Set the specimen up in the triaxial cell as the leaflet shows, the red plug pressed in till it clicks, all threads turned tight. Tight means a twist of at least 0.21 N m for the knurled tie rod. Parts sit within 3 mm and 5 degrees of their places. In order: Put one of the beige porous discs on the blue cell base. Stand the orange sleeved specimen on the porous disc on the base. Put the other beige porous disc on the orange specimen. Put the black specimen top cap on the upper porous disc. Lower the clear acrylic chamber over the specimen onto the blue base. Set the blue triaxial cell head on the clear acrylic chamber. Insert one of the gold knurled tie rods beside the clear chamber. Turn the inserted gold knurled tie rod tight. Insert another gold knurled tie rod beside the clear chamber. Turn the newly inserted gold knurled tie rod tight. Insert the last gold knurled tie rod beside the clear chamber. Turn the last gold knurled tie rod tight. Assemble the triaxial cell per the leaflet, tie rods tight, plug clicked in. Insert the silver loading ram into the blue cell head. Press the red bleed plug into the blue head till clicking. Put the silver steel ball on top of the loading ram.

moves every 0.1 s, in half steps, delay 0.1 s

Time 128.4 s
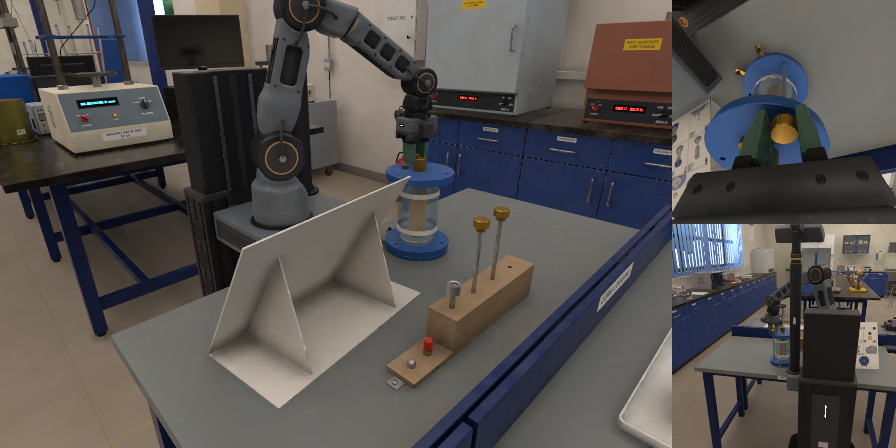C523 R550573523498600499587502548027e481481499

R500498496500614500500
R500498496500612500500
R498498496500612500500
R498498496500614500500
R498498496500614500500
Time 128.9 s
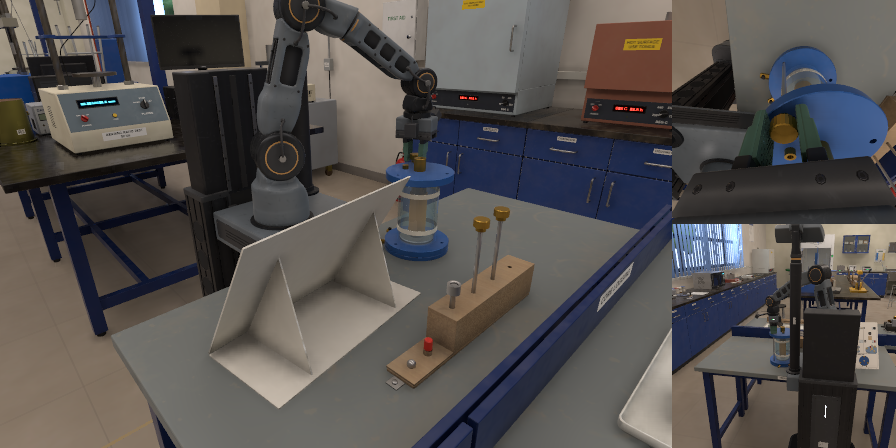C523 R550573523498600499587501450027e481481499

R498498496500612500500
R498498496500614500500
R498498496500614500500
R498498498500614500500
R498498498500614500500
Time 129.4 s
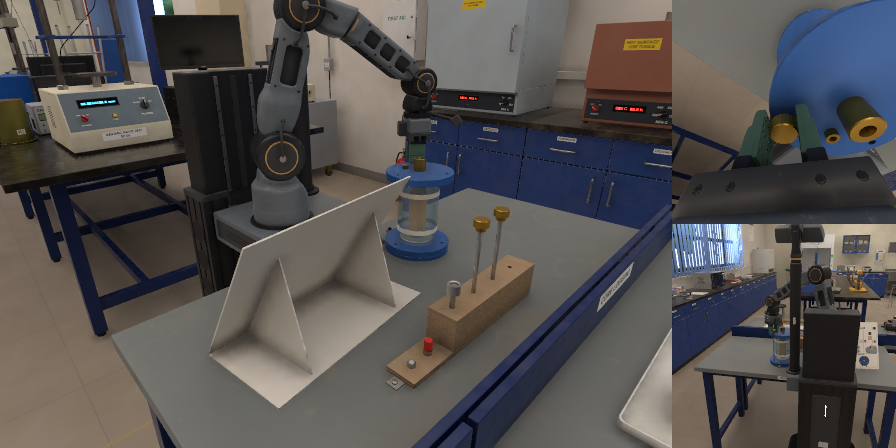C523 R550573523498600499492499400027e481481499

R498498498500614500500
R498498498500614500500
R498498498500614500500
R498498498500614500500
R498498498500614500500
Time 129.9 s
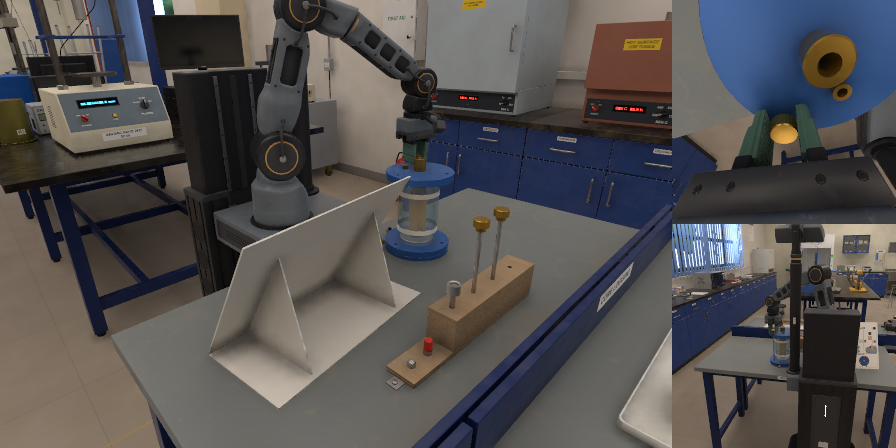C523 R550573523498600499410498456027e481481499

R498498498500614500500
R498498498500612500500
R500498498500614500510
R500498498500614500509
R500498498500608500500
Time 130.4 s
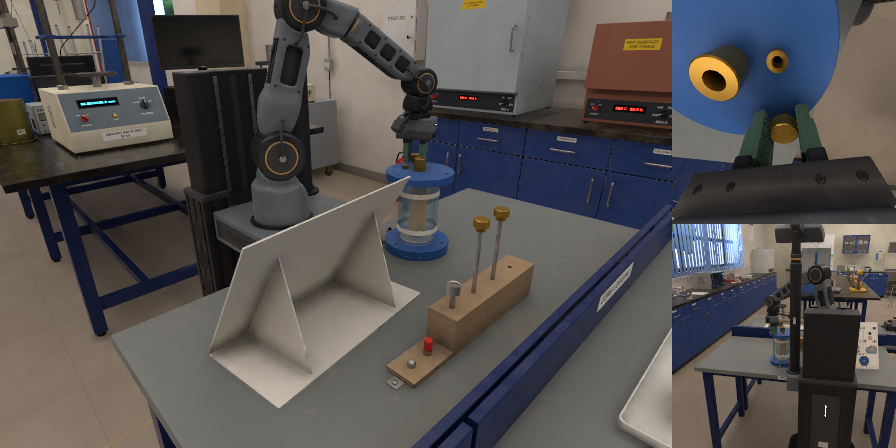C523 R550573523498600499416499554027e481481499

R500498498500568500500
hold
hold
hold
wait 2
R500500500500454500500
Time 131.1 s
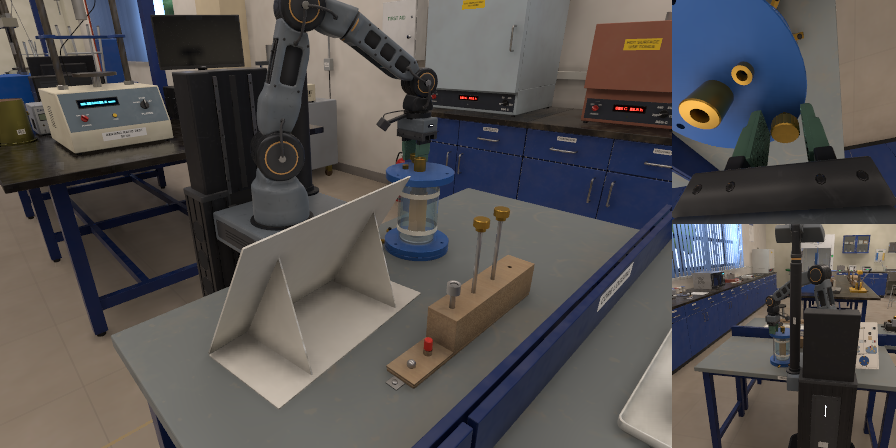C523 R550573523498600499444500583036e481481499

R500500500500410500500
R498500500500390500500
R498500500500388500500
R500500498500388500500
R500500498500388500500
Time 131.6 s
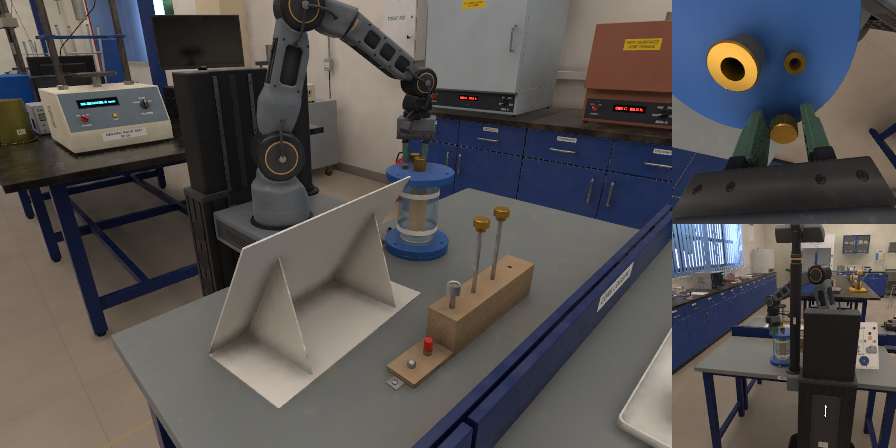C523 R550573523498600499401498514036e481481499

R500500500500388500500
R500500500500388500500
R500500500500388500500
R500500500500388502500
R500500500500390502500
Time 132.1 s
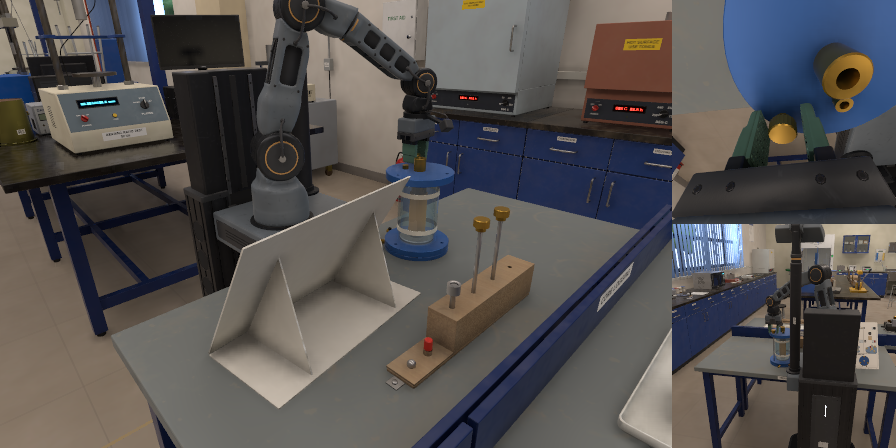C523 R550573523498600499437498422036e481481499

R500500500500390500500
R500500500500388500500
R500500500500386500500
R500500500500388500500
R500500500502388500500
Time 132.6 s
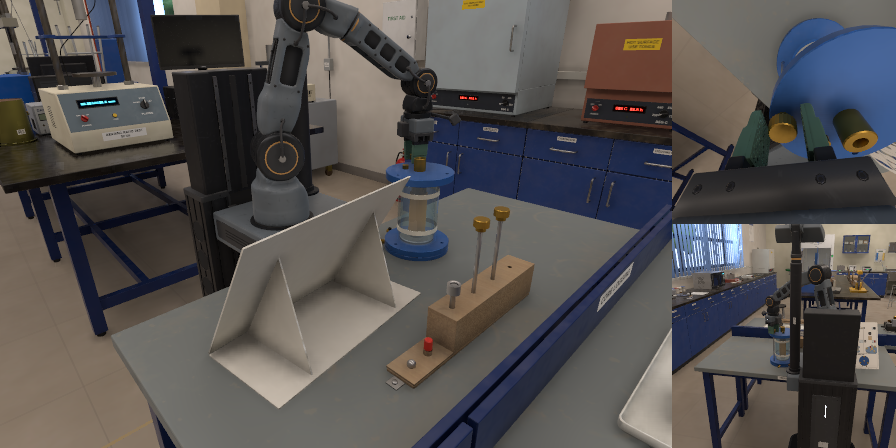C523 R550573523498600498524499403036e481481499

R500498500502390500500
R500500500500388500500
R500500500500388500500
R500500500500388500500
R500500498500390500500
